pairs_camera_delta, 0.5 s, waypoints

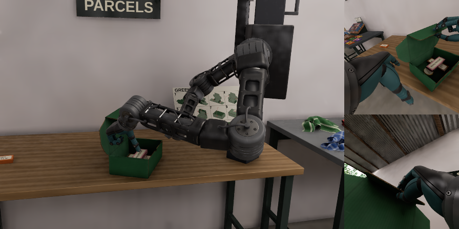R -179 -6 1458, -98 13 15, -16 -96 -21, 7, tips 16 35 125, 23 58 126, 8 58 124, -10 43 56. L -172 112 1224, 15 79 59, 87 18 -46, 72, tips 15 12 123, 15 -106 123, 6 -43 74, -10 -40 66. Base. Camera 597, 3 -97 -25

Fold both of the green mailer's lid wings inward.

R: position x=+38 y=-38 z=-18 rotation rx=-3.6 ry=+3.9 rz=-15.4 grip=+46 thumb thumb_x=-1 thumb_y=-22 thumb_z=+0 index index_x=+0 index_y=+25 index_z=-2 middle middle_x=-1 middle_y=+22 middle_z=+0 ring ring_x=+0 ring_y=-2 ring_z=+9 | L: position x=+0 y=-1 z=+0 grip=+1 thumb thumb_x=+0 thumb_y=+0 thumb_z=+0 middle middle_x=+0 middle_y=+0 middle_z=-1 ring ring_x=+0 ring_y=+0 ring_z=-1 | base forward=+0 left=+1 turn_left=+0.0
